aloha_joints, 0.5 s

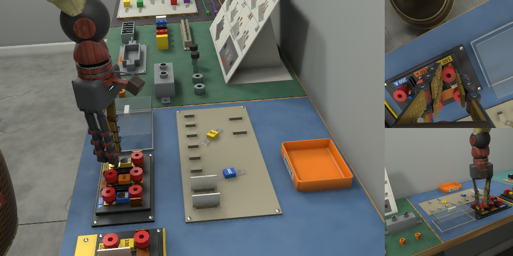R joints -19 4 45 111 0 20 -151, 409 130 61, 0 0 -100, 18 98 0, 23. Torso joints 305. Camera 696 -511 583, -15 81 -57, 99 15 -4
[-0.328, 0.077, 0.784, 1.929, 0.003, 0.346, -2.635, 0.18, 0.305]

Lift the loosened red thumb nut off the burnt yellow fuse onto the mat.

[-0.329, 0.041, 0.760, 1.948, 0.004, 0.383, -2.606, 0.14, 0.306]
